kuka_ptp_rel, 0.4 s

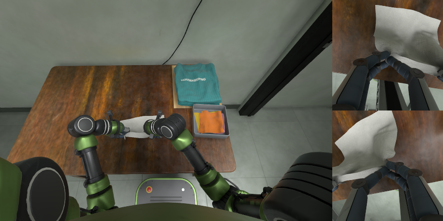R joints -40 -8 125 21 -76 142, 373 60 149, 18 7 -98, -21 -97 -10, 0, tips 0 -7 146, 12 6 147, -12 4 147. L joints 19 -17 133 49 -106 99, 373 218 150, 18 -7 -98, 21 -97 11, 0, tips 0 7 145, 12 -5 147, -12 -4 147. Torso joints 620. Base. Head 0 60. Camera 98 1 859, 50 0 -87, 0 -100 0

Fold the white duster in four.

R: PTP_REL {A1 -0.09, A2 0.27, A3 0.54, A4 -0.14, A5 -0.72, A6 0.37}
L: PTP_REL {A1 0.11, A2 0.22, A3 0.60, A4 0.20, A5 -0.60, A6 0.57}
SET_torso({t1 15.9})
